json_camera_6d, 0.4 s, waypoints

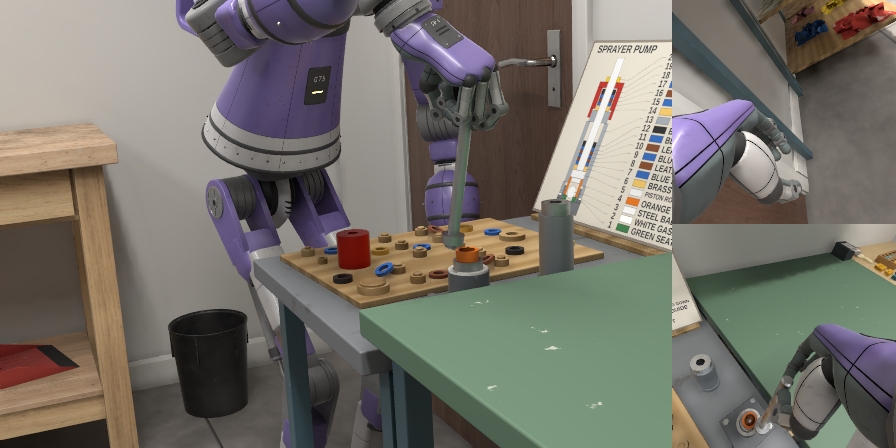R 147 -104 992, 13 85 51, 76 24 -60, 3, tips 18 34 106, 18 58 108, 7 45 62, -10 43 55. L 318 271 1807, 7 97 22, -61 -13 78, 34, tips 15 -22 124, 21 -72 125, 4 -71 126, -12 -72 122. Base. Camera 1121, -7 -97 -22
{"right": {"position": [0.147, -0.104, 0.992], "rotation": [0.638, -0.466, 0.613, 0.759, 0.242, -0.605], "gripper": 0.003, "thumb": [0.018, 0.034, 0.106], "index": [0.018, 0.058, 0.108], "middle": [0.007, 0.045, 0.062], "ring": [-0.010, 0.043, 0.055]}, "left": {"position": [0.318, 0.271, 1.807], "rotation": [-0.787, 0.191, -0.587, -0.613, -0.134, 0.779], "gripper": 0.034, "thumb": [0.015, -0.022, 0.124], "index": [0.021, -0.072, 0.125], "middle": [0.004, -0.071, 0.126], "ring": [-0.012, -0.072, 0.122]}, "base": [0.000, 0.000, 0.000]}

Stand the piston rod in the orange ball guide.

{"right": {"position": [0.155, -0.106, 0.999], "rotation": [0.639, -0.465, 0.613, 0.758, 0.244, -0.605], "gripper": 0.000, "thumb": [0.019, 0.043, 0.101], "index": [0.020, 0.047, 0.102], "middle": [0.007, 0.045, 0.062], "ring": [-0.010, 0.043, 0.055]}, "left": {"position": [0.318, 0.271, 1.807], "rotation": [-0.787, 0.191, -0.587, -0.613, -0.134, 0.779], "gripper": 0.034, "thumb": [0.015, -0.022, 0.125], "index": [0.021, -0.071, 0.125], "middle": [0.004, -0.072, 0.126], "ring": [-0.012, -0.073, 0.122]}, "base": [0.000, 0.000, 0.000]}
